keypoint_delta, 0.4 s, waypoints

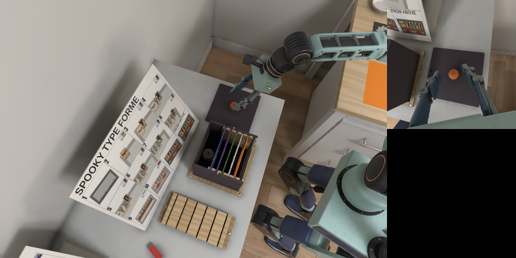R 147 813 480, -46 89 -2, -2 1 100, 56. Base. Camera 892, -1 91 40, 100 1 0

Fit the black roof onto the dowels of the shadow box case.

R501546501498499500499500500 B500500500
